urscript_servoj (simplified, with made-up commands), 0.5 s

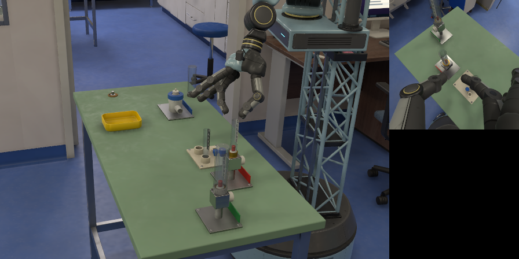R joints -69 37 -11 111 66 3 31, 453 651 199, 30 42 -85, 82 -57 1, 31, tips 0 -28 176, 30 124 157, 0 26 178, -30 125 157. Torso joints 635. Camera 759 2028 791, -12 -90 -43, -99 12 3
servoj([-1.2009, 0.6463, -0.1980, 1.9356, 1.1578, 0.0607, 0.5329])
rq_move(204)
set_thumb([0.000, -0.028, 0.176])
set_index([0.030, 0.124, 0.157])
set_middle([0.000, 0.026, 0.178])
set_ring([-0.030, 0.125, 0.157])
set_torso([0.635])

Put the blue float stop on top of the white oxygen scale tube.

servoj([-0.8794, 0.6693, 0.1795, 1.9904, 0.9984, -0.1715, 0.5632])
rq_move(203)
set_ring([-0.030, 0.124, 0.157])
